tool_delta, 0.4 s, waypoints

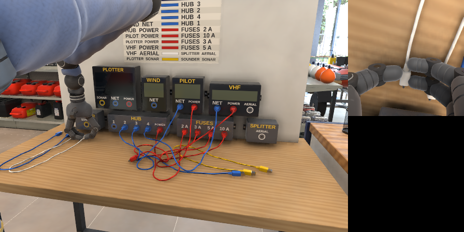R -401 409 1056, 2 100 10, -100 1 7, 7, tips 0 -17 159, 15 11 159, -15 14 160. Base. Camera 413, 0 28 96, 100 0 0

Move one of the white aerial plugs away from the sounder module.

R508493454501500507493t500523484i500482489m500479489 B500500500
